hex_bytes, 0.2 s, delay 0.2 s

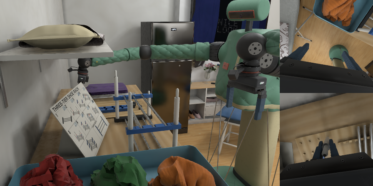R -415 451 1478, -24 97 -5, -23 -1 97, 20. L 345 285 714, 0 100 0, -40 0 92, 110. Base. Camera 590, 0 30 95, 100 1 0

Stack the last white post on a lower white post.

65073D6D8810802808FD07FC8017FD800800800000800800800
